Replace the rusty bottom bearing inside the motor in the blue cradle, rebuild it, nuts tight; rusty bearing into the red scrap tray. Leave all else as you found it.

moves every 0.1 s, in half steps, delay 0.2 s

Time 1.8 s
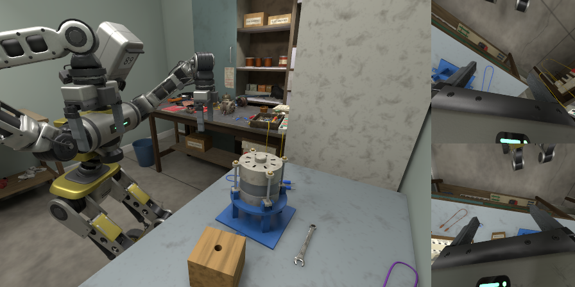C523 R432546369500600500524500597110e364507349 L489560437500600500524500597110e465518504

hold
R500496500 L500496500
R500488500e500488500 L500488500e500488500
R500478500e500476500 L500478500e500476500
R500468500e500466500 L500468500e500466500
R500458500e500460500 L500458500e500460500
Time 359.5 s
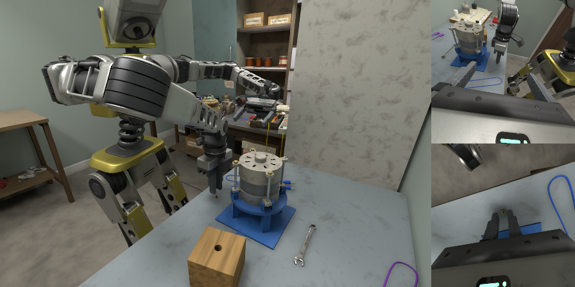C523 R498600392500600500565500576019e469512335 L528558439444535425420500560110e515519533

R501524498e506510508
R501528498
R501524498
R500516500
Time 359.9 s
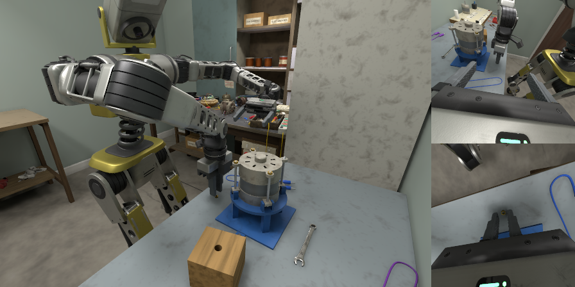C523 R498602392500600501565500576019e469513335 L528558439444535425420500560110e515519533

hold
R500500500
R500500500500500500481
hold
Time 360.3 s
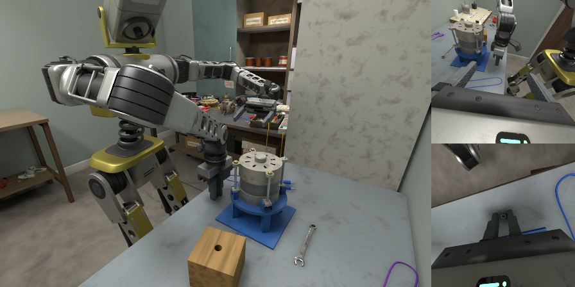C523 R498606392500600500565500576019e470515336 L528558439444535425420500560110e515519533

hold
hold
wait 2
R500486500
R500470500500496500500
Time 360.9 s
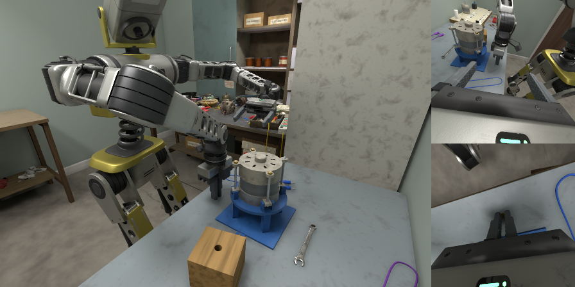C523 R498606392500600500565500576009e470515336 L528558439444535425420500560110e515519533

R501442498500488500500
R504416498500482500500
R508396497500478500500
R512386495499474502500
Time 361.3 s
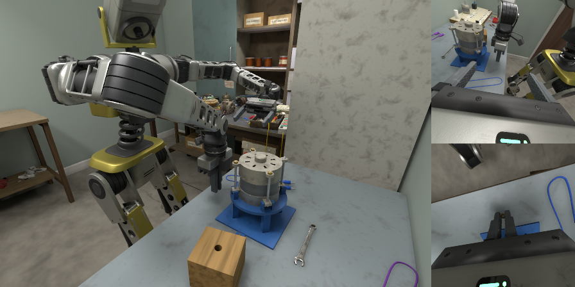C523 R498597392500600501560499580009e469510335 L528558439444535425420500560110e515519533

R523384491499472502500
R536386486500470500500e483444501
R551396478500470500500
R567408471500472500500
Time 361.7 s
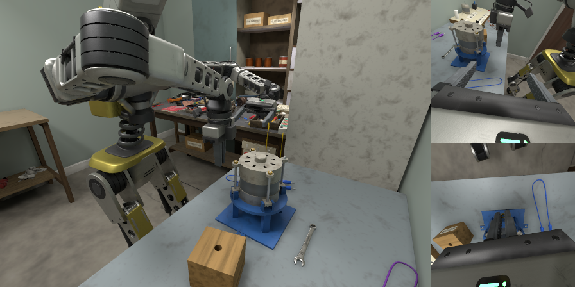C523 R502572390500600500543500590009e464498333 L528558439444535425420500560110e515519533

R586432463500472500500
R600454459500472500500
R607474455498472499500
R607488455498472499500
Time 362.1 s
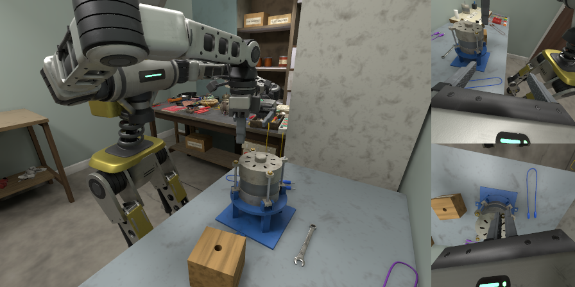C523 R515555385500600501525499597009e464491334 L528558439444535425420500560110e515519533

R591512462498474499500
R569532472498480499500
R538538483498486499500
R514534493498492499500
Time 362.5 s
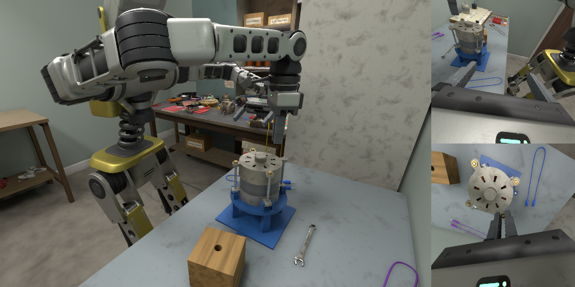C523 R539553375499600501503499600009e472496343 L528558439444535425420500560110e515519533

R504520498
hold
R500502500
hold
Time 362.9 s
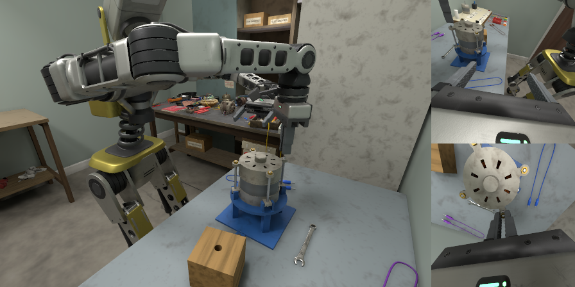C523 R542558373500600500498500600009e475500346 L528558439444535425420500560110e515519533

R500502500
R500506500
R500510500
R500512500
R500512500
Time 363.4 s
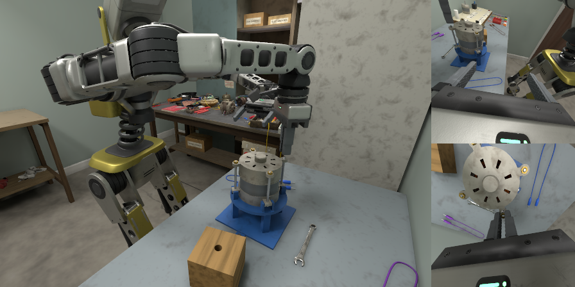C523 R542558373500600500498500600009e475500346 L528558439444535425420500560110e515519533

R500512500
R500510500500508500500e499494502
R500506503501546498500e500494500
R500504503500588500500
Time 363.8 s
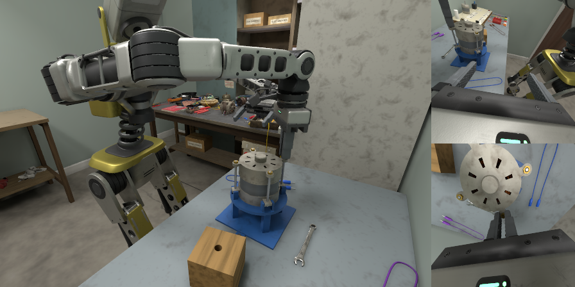C523 R542561373500600500499500600009e476502346 L528558439444535425420500560110e515519533

R500504503500610500500
R500504503500614500500
R500504503501614498500
R500504503501614498500e497484503
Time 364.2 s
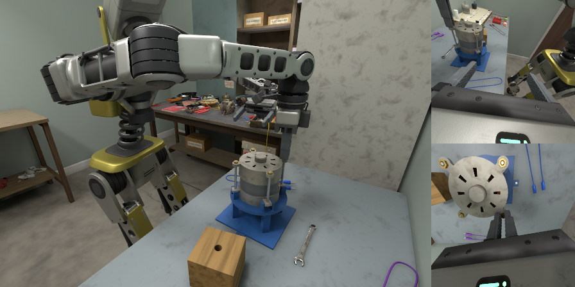C523 R542561373500600500551500586009e475500347 L528558438444535425420500560110e515519533

R500504503502614501500
R499504502502614501500
R499504502500614500500
R499504502500614500500
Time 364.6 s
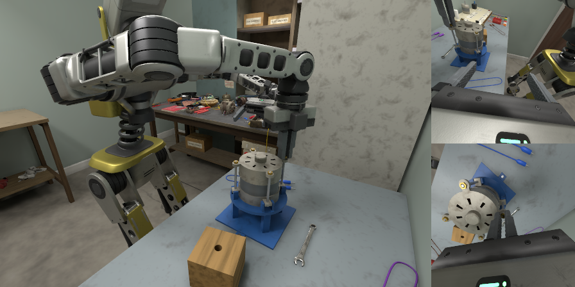C523 R542561373500600500596500528009e475497348 L528558439444535425420500560110e515519533

R499504502500614500500
R499504502502614501500
R499504502502614501500
R497504503500614500500e501484508
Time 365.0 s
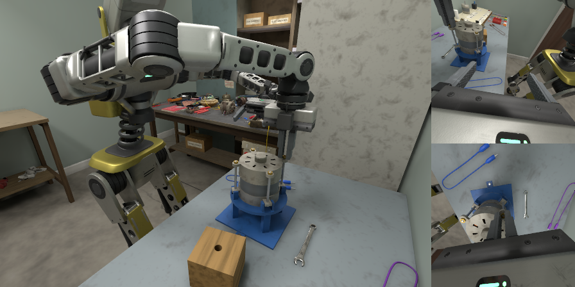C523 R542561373500600500578500437009e475496348 L528558439444535425420500560110e515519533

R497504503500614500500
R497504503500614500500
R497504503502614501500
R497504503502612501500
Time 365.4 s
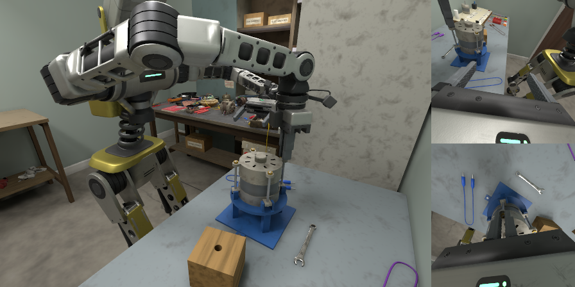C523 R542562373500600500514500401009e475493350 L528558439444535425420500560110e515519533

R497504503500612503500e503486515
R497504503502614501500
R497504503502614501500
R497504503502614501500e502498504
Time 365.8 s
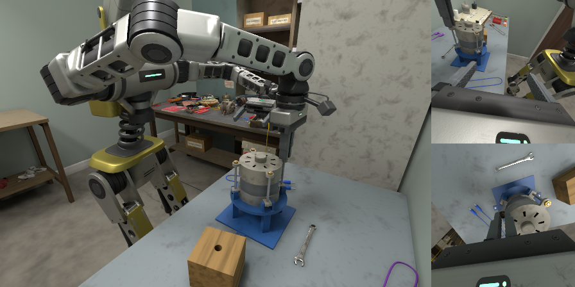C523 R542562373500600500427500432009e475490352 L528558438444535425420500560110e515519533

R499504504502614501500e502502501
R499504504502614501500e503504500
R499504504502614501500
R499504504502606501500
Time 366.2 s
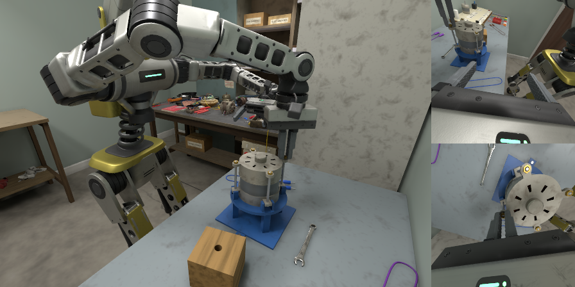C523 R542562373500600500401500511009e475488353 L528558438444535425420500560110e515519533

R499504504502566501500
hold
R499504504500504500500
hold
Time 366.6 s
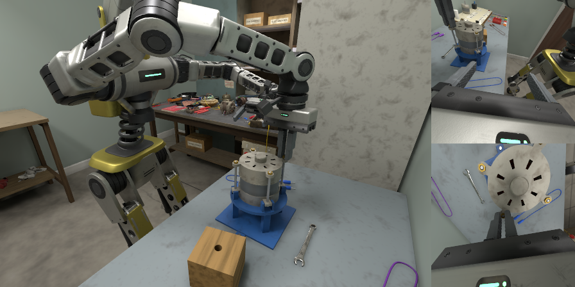C523 R542562373500600500431500573009e475487354 L528558439444535425420500560110e515518533

hold
R499504504502498501510
hold
R500500500500492500500
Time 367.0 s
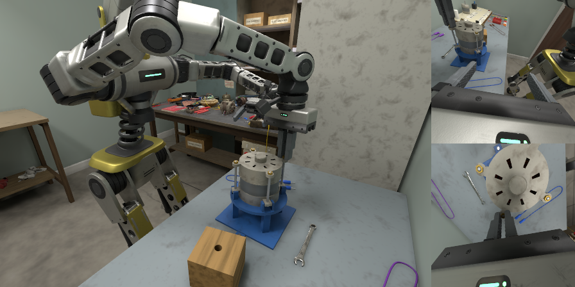C523 R542562373501600500433501574009e475487354 L528558438444535425420500560110e515519533

R500498500500452500500
R500498500500408500500
R501500498500388500500
R500500500500384500500
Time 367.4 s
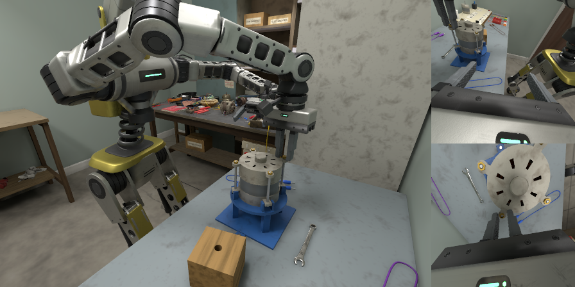C523 R542562373500600500422500563019e475488354 L528558439444535425420500560110e515519533

R498500499500384500500
R500500500500384500500
R500500500500384500500
R500500500500386500500
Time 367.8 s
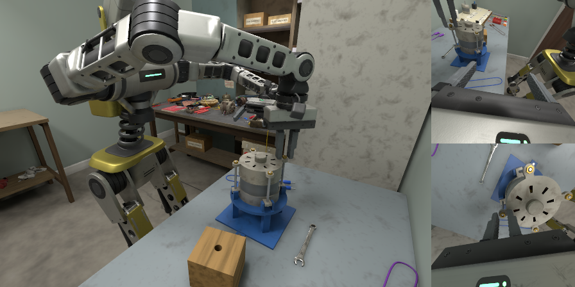C523 R542562373500600500400500493019e475491351 L528558439444535425420500560110e515518533

R500500500500386500500
R500500500501384498500
R500500500500384500500
R500500500500384500500e500508497
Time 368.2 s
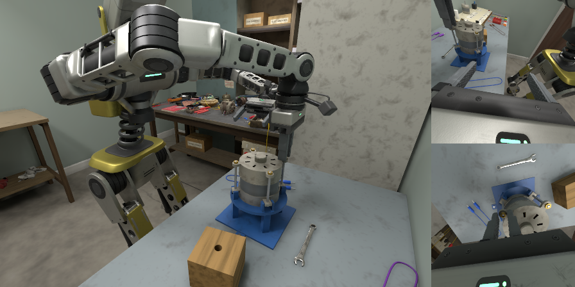C523 R542562373500600500450500413019e475494349 L528558439444535425420500560110e515518533

R500500500500384500500
R501500498500384500500
R500500500500384500500
R500500500500386500500
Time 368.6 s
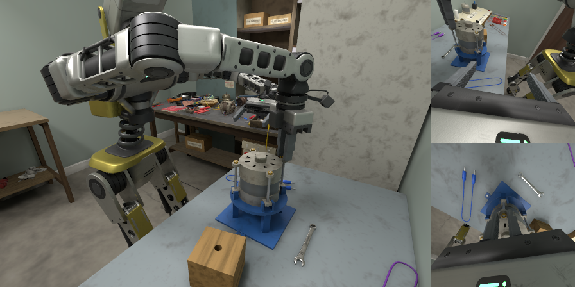C523 R542562373500600500524500403019e475497348 L528558439444535425420500560110e515519533

R500500500500386500500
R500500500500384500500
R500500500500384500500e501506498
R500500500500384500500
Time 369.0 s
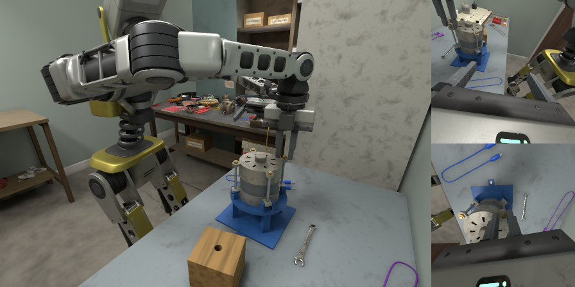C523 R542562373500600500594500466019e475500347 L528558439444535425420500560110e515519533

R500500500500384500500
R500500500500384500500
R500500500500384500500
R500500500500392500481
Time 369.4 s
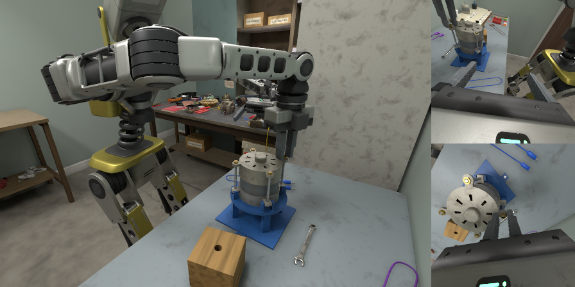C523 R542562373500600500586500550019e475501346 L528558439444535425420500560110e515519533

R500500500500434500500
R500502500500476500500
hold
R500502500500508500500
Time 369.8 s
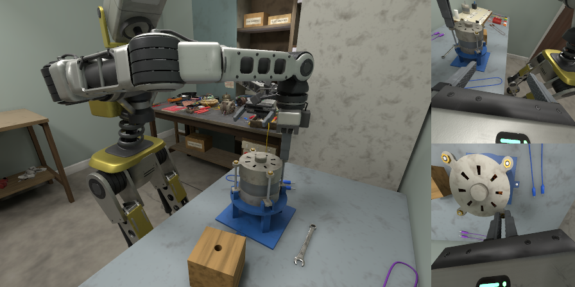C523 R542562373500600500532500595009e475503345 L528558438444535425420500560110e515519533

R500502500502550501500e500492503
R500502500500592500500
R500502500500612500500
R500502500500616500500
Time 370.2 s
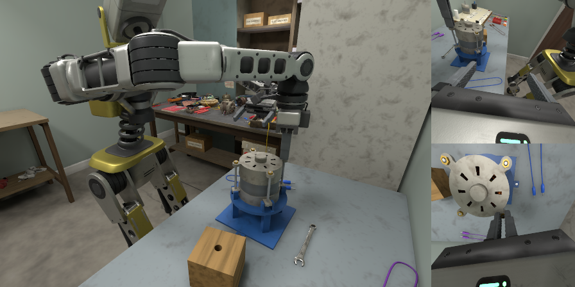C523 R542562373500600500544500590009e475502346 L528558439444535425420500560110e515519533

R500502500500616500500
R500502500500616500500
R500502500500616500500e499488504
R498502499502616501500
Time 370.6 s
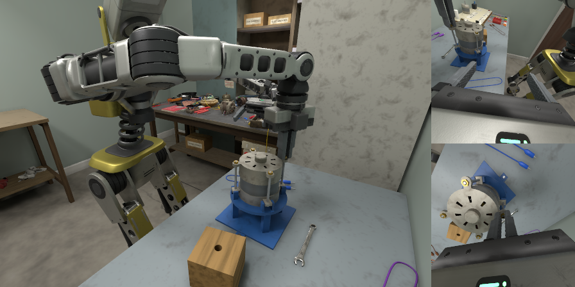C523 R542562373500600500597500525009e475501346 L528558439444535425420500560110e515519533

R497502500502616501500
R497502500500616500500
R497502500499614502500
R497502500500614503500
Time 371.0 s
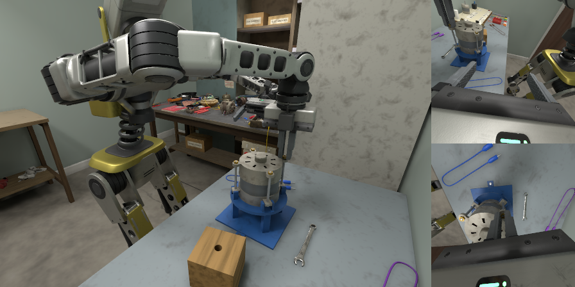C523 R542562373500600500581500442009e475499347 L528558439444535425420500560110e515519533

R497502500502616501500e499482507
R497502500502616501500
R496502502500616503500
R496502502500616503500
